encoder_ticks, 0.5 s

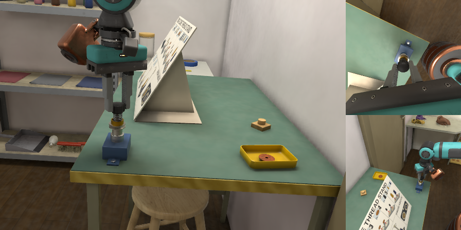R joints 0 5 99 0 76 -130, 700 0 115, 0 0 -100, -76 -65 0, 29. Camera 832 -602 335, -2 93 -36, 100 5 7
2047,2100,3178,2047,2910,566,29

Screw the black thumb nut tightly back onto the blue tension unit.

2047,2101,3178,2047,2912,1354,1
